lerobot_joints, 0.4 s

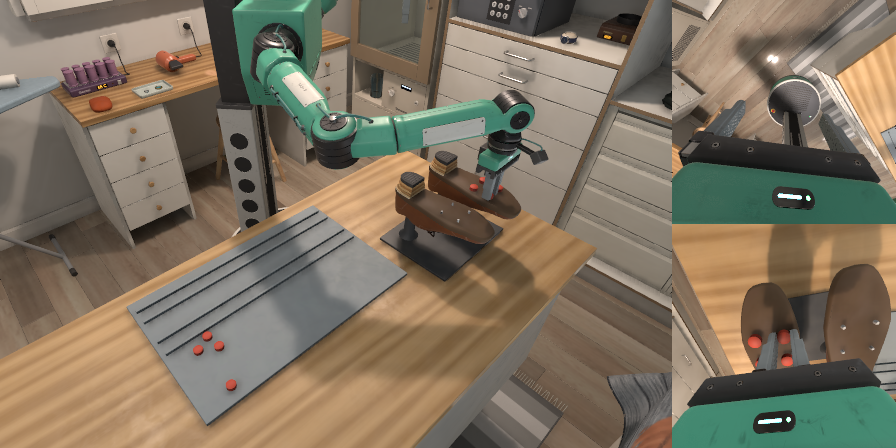R joints 76 59 -67 75 -99 99 52, 640 -506 167, 1 0 -100, -62 -78 -1, 19. L joints 121 45 -89 119 -59 100 -104, 414 186 371, 1 0 -100, 0 -100 0, 110. Torso joints 635. Base. Camera 376 -1391 797, -9 75 -65, 99 12 0
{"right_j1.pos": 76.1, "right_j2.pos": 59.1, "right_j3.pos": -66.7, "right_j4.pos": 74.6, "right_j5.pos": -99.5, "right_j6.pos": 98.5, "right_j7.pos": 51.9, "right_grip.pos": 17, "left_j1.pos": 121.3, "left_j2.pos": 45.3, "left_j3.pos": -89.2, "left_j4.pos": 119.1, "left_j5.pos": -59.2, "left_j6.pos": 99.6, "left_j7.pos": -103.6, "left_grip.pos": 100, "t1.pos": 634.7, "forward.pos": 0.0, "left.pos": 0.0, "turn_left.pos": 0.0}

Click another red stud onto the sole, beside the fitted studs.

{"right_j1.pos": 74.9, "right_j2.pos": 58.7, "right_j3.pos": -67.2, "right_j4.pos": 73.7, "right_j5.pos": -99.6, "right_j6.pos": 97.5, "right_j7.pos": 51.5, "right_grip.pos": 9, "left_j1.pos": 121.2, "left_j2.pos": 44.8, "left_j3.pos": -89.3, "left_j4.pos": 118.4, "left_j5.pos": -59.3, "left_j6.pos": 99.7, "left_j7.pos": -103.7, "left_grip.pos": 100, "t1.pos": 633.3, "forward.pos": 0.0, "left.pos": 0.0, "turn_left.pos": 0.0}
